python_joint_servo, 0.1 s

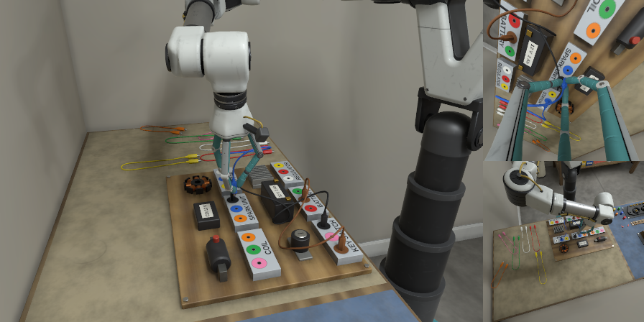R joints 87 46 -105 101 -95 86 -105, 433 -207 78, -14 -18 -97, 94 -33 -7, 7, tips 0 -7 199, 11 5 199, -6 8 199. Torso joints 463. Base. Camera 785 384 474, -48 -76 -44, -85 53 0
arm.servo_j([1.522, 0.796, -1.837, 1.767, -1.655, 1.507, -1.827])
arm.gripper.move(0.007)
arm.move_thumb(0.000, -0.007, 0.199)
arm.move_index(0.011, 0.005, 0.199)
arm.move_middle(-0.006, 0.008, 0.199)
torso.move(0.463)
base.move(0.000, 0.000, 0.000)

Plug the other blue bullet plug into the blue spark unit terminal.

arm.servo_j([1.508, 0.774, -1.846, 1.768, -1.683, 1.496, -1.791])
arm.gripper.move(0.003)
arm.move_thumb(0.000, 0.006, 0.194)
arm.move_index(-0.006, -0.003, 0.192)
arm.move_middle(0.010, -0.006, 0.191)
